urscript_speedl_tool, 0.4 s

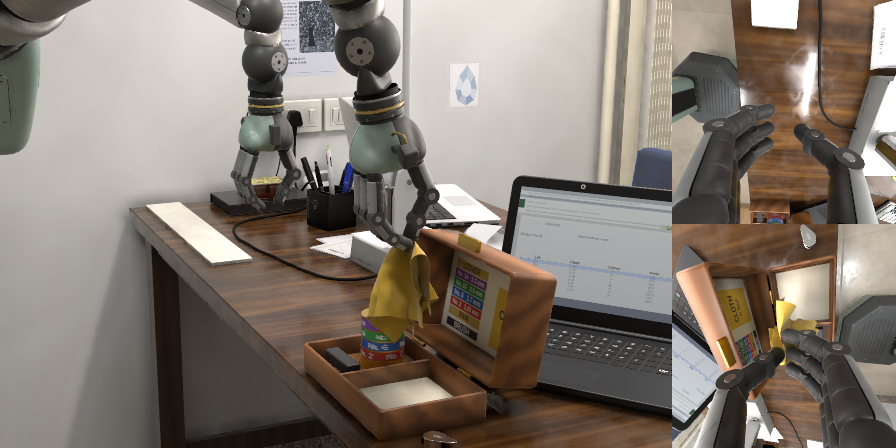R 82 313 1213, 20 98 7, -92 21 -32, 0, tips 0 -8 144, 23 7 146, 0 9 147, -23 8 146. L -119 380 1709, 0 100 1, 92 0 38, 22, tips 0 21 145, 23 -19 147, 0 -19 146, -23 -19 146. Base. Camera 529, 0 24 97, 100 0 0

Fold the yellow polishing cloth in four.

speedl(in_tool([0.062, -0.015, 0.090, 0.68, -0.05, -0.12]), a=5) # right
rq_move(254) # right
set_thumb([0.000, 0.000, 0.000]) # right
set_index([0.000, 0.000, 0.000]) # right
set_middle([0.000, 0.000, 0.000]) # right
set_ring([0.000, 0.000, 0.000]) # right
speedl(in_tool([-0.001, 0.000, 0.000, 0.00, 0.00, 0.00]), a=5) # left
rq_move(210) # left
set_thumb([0.000, 0.000, 0.000]) # left
set_index([0.000, 0.000, 0.000]) # left
set_middle([0.000, 0.000, 0.000]) # left
set_ring([0.000, 0.000, 0.000]) # left
set_base([0.000, 0.000, 0.000])
